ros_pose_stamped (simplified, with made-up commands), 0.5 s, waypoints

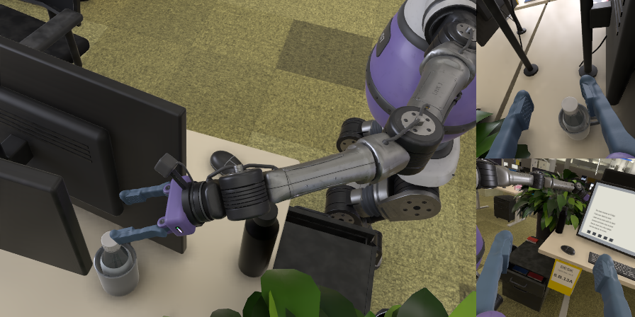R 479 -68 333, -28 96 -7, 96 28 -4, 100. L 561 834 278, 87 21 -44, 24 -97 0, 60. Camera 323 1193 954, 11 -62 -78, -96 -28 8
right_pose: {position: {x: 0.4787, y: -0.0683, z: 0.3335}, orientation: {x: -0.450, y: -0.577, z: -0.398, w: 0.554}}
right_gripper: {position: 0.1000}
left_pose: {position: {x: 0.5607, y: 0.8345, z: 0.2779}, orientation: {x: -0.843, y: -0.100, z: -0.525, w: 0.064}}
left_gripper: {position: 0.0601}

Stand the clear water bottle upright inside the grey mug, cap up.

finished: true
